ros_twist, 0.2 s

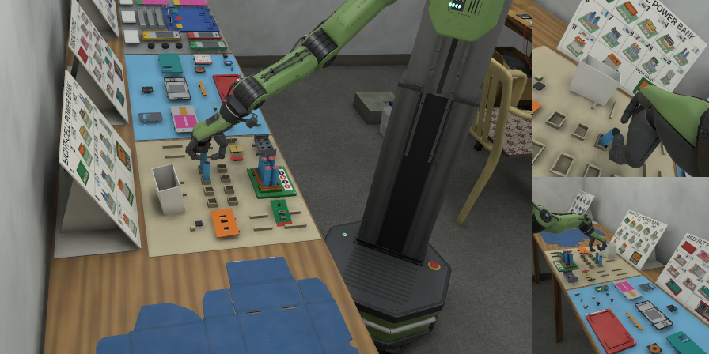R 550 -513 72, 0 0 -100, 53 -85 0, 11, tips 18 28 107, 18 66 108, 6 43 74, -10 40 66. Base. Camera 1647 34 922, -77 -26 -59, -39 92 10

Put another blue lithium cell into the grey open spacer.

twist: {linear: {x: 0.000, y: 0.003, z: -0.051}, angular: {x: 0.00, y: 0.00, z: 0.08}}
gripper: {position: 0.011}
thumb: {thumb_x: 0.000, thumb_y: 0.000, thumb_z: 0.000}
index: {index_x: 0.000, index_y: 0.000, index_z: 0.000}
middle: {middle_x: 0.000, middle_y: 0.000, middle_z: 0.000}
ring: {ring_x: 0.000, ring_y: 0.000, ring_z: 0.000}
cmd_vel: {linear: {x: 0.000, y: 0.000}, angular: {z: 0.00}}
